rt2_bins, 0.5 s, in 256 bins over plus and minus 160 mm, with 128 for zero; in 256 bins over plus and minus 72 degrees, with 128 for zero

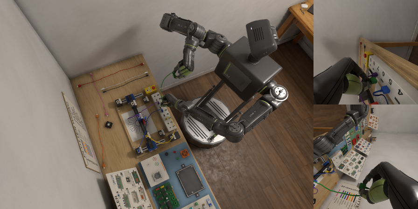R 432 -179 485, 74 -20 -64, 26 96 1, 4, tips 16 33 125, 16 61 125, 6 44 65, -10 43 58, -22 41 52. L 468 -208 98, 61 -36 -71, 52 85 1, 0, tips 15 -40 125, 16 -52 126, 7 -44 68, -10 -42 60, -21 -40 55. Base. Camera 881 167 1424, -27 -28 -92, -77 64 3

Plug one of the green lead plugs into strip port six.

0 129 129 127 128 128 128 255 128 128 128 128 128 128 128 128 128 128 128 128 128 128 128 129 128 127 128 128 128 255 128 128 128 128 128 128 128 128 128 128 128 128 128 128 128 128 128 128
